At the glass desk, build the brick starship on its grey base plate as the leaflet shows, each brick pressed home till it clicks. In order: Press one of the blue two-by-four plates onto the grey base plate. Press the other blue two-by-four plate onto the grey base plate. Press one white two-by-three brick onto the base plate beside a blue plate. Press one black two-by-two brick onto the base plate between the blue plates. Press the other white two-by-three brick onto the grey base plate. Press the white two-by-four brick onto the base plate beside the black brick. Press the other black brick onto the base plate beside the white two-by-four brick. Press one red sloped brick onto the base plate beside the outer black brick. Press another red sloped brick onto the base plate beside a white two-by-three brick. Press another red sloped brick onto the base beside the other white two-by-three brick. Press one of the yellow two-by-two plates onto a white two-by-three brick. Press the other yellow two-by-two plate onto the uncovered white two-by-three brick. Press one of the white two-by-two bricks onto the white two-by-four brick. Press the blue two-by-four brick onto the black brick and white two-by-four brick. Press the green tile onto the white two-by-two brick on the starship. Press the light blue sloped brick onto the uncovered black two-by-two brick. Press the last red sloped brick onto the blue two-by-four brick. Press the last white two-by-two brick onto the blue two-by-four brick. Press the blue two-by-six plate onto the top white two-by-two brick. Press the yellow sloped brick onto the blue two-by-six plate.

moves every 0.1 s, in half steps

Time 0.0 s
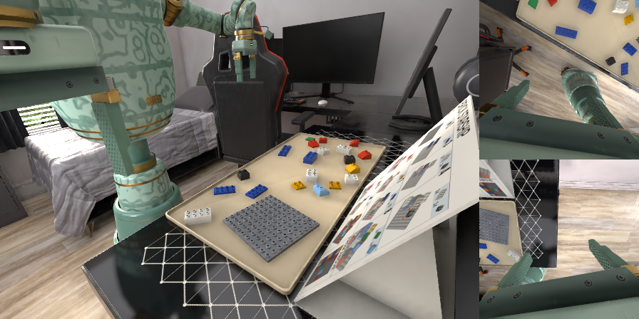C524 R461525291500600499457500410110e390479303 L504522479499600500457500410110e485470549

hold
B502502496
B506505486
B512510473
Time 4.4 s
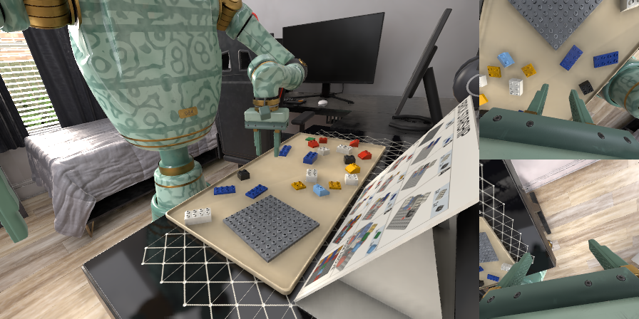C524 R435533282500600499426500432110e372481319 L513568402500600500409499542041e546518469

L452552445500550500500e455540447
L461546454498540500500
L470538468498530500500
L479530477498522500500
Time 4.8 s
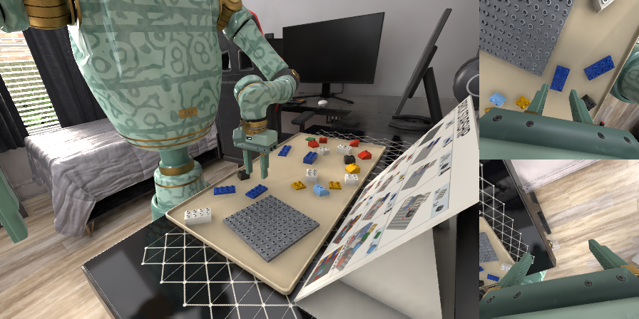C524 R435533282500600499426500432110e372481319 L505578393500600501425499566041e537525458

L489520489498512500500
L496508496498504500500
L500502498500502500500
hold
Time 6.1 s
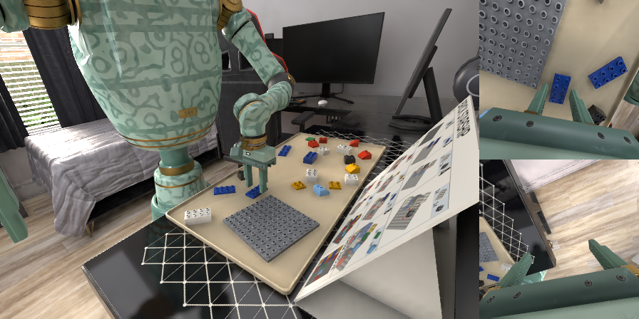C524 R435533282500600499426500432110e372481319 L504588393499600500429500570041e534527458

L502514502
L500504500500500500500
L498502500
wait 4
L498484500
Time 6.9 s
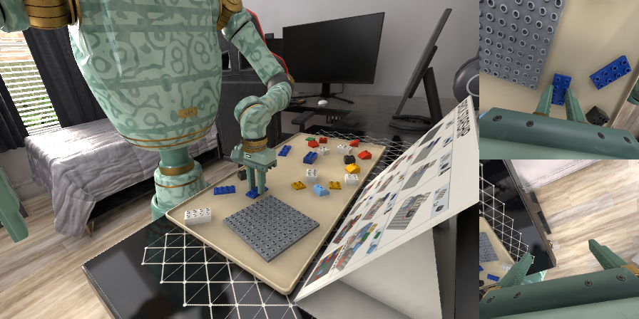C524 R435533282500600499426500432110e372481319 L505589393499600500429500570024e533528459

L500468498
L507458488500502500500
L512460475
L523468456500506500500
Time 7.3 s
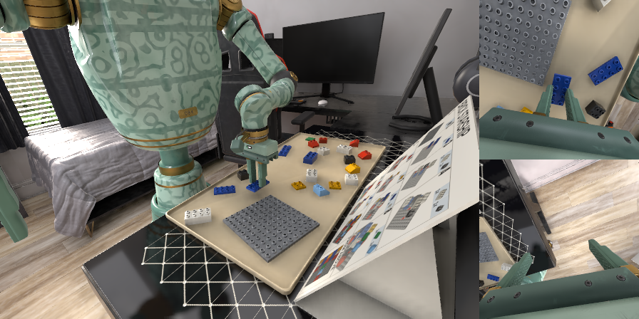C524 R435533282500600499426500432110e372481319 L506581390499600500430500571024e536525456

L534478440500508500500
L543488423500510500500
L551494415500512500500
L551502415498512500500
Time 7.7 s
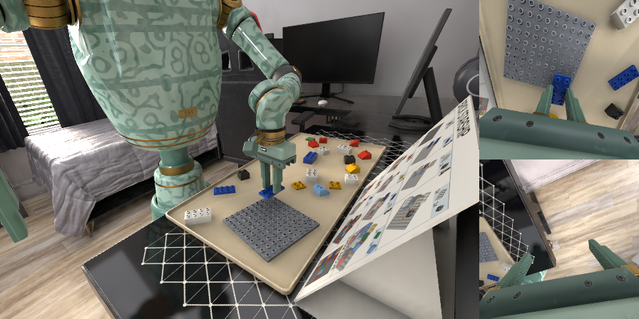C524 R435533282500600499426500432110e372481319 L515578374499600501436499576024e535521443

L543508423498510500500
L534512440498508498500
L525514456498506498500
L516510475498504498500
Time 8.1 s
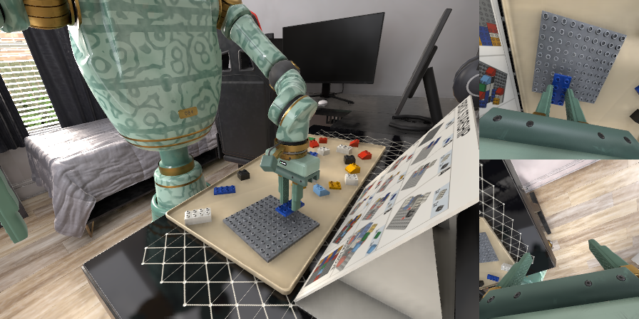C524 R435533282500600499426500432110e372481319 L522581360499600500441499580024e531517431

L507506492
L502502498
hold
hold
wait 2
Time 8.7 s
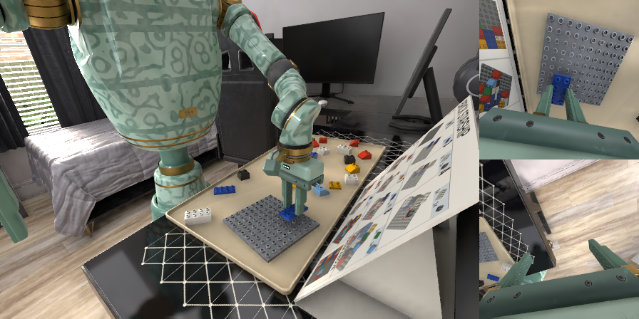C524 R435533282500600499426500432110e372481319 L523582359499600500441500581024e530516430

R503504508500498500460 L502512502
R505510516500496500460 L502524504500498500500
R510516527500494500460 L500524502
R515520541500492500471 L500516502
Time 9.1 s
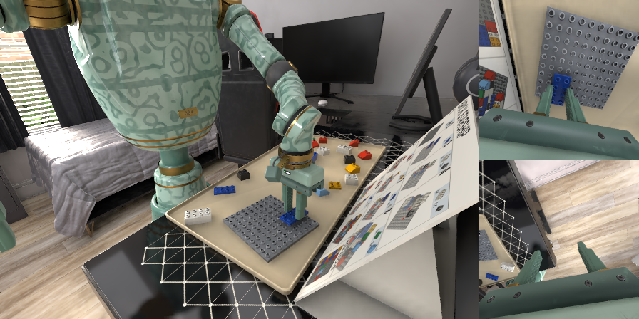C524 R436535285500600499428500431064e372482319 L524586359499600500440500580024e529517430

R522524557500488500500 L502506502
R528526568500484500500 L502502504
R533530580500482500500
R536532590500480500500 L498502502
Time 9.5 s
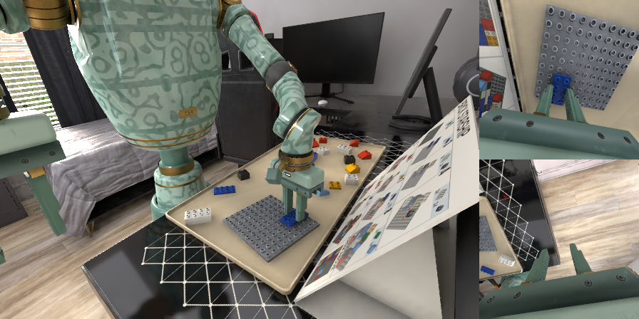C524 R442542300500600499436499423041e372485320 L524587359499600500440500580024e529517430

R536532594500480500500
R536534594502478500500 L500502498
R538534592502478500500 L500510500
R538536592502480500500 L500518500
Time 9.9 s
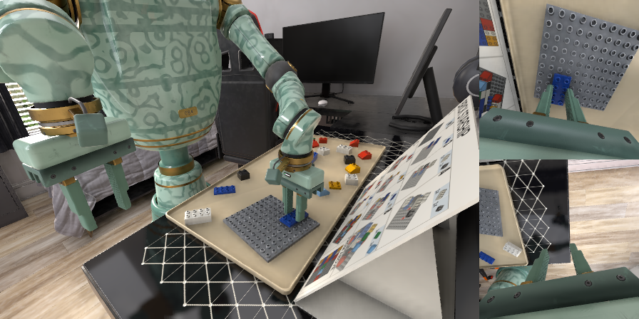C524 R450549320500600499450499414041e378492320 L524587359499600500440500580024e529517430

R538536592500480500500 L500526502
R538538592500478500500 L500528502
R538538592502478500500 L500530502
R540538590502480500500
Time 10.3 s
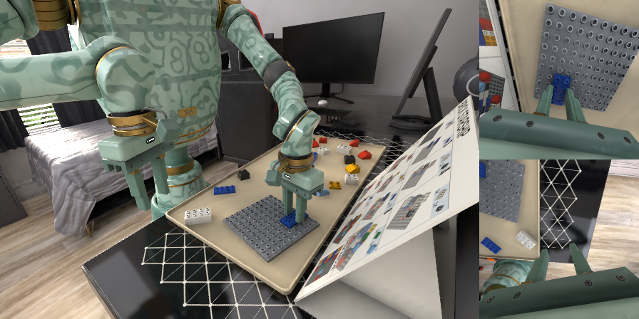C524 R458557341500600499464499407041e389501322 L524587359499600500440500580024e528517429

R540538588500480500500
R540536588500480498500
R540534588502478498500e560550534
R540536590502478500500
